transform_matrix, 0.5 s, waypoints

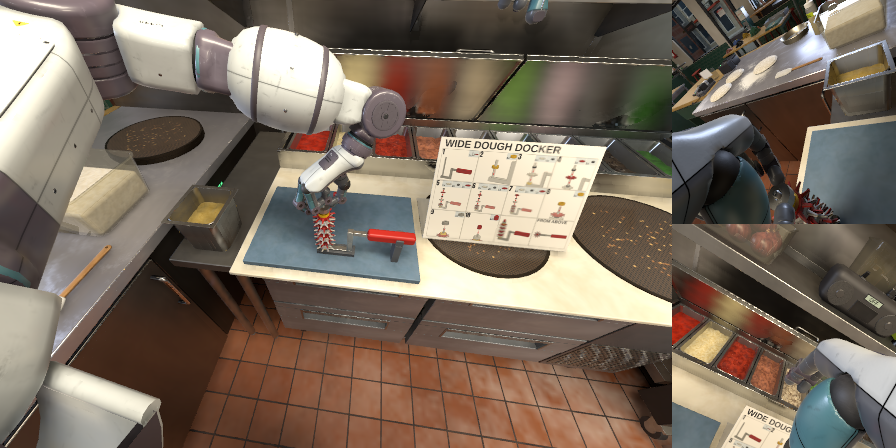R 683 -124 1461, 0 0 -100, 100 0 0, 119, tips 21 -14 152, 30 130 154, 6 130 155. L 558 156 1085, 0 -1 -100, 67 -75 1, 12, tips 25 -35 133, 27 -79 135, 9 -55 79. Base. Head 14 48. Camera 155 20 1502, 65 17 -74, 25 -97 0
right matrix: 0.000 1.000 -0.005 0.683 1.000 0.000 0.001 -0.124 0.001 -0.005 -1.000 1.461; gripper: 0.119; thumb: 0.021 -0.014 0.152; index: 0.030 0.130 0.154; middle: 0.006 0.130 0.155
left matrix: 0.746 0.666 -0.005 0.558 0.665 -0.746 -0.015 0.156 -0.013 0.008 -1.000 1.085; gripper: 0.012; thumb: 0.025 -0.035 0.133; index: 0.027 -0.079 0.135; middle: 0.009 -0.055 0.079
base: 0.000 0.000 0.000
head: 0.253 0.833

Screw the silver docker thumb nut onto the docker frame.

right matrix: 0.000 1.000 -0.004 0.682 1.000 0.000 0.002 -0.125 0.002 -0.004 -1.000 1.461
left matrix: 0.679 0.734 -0.004 0.557 0.734 -0.679 -0.013 0.154 -0.013 0.006 -1.000 1.084; gripper: 0.015; thumb: 0.025 -0.033 0.133; index: 0.027 -0.080 0.135
head: 0.252 0.830
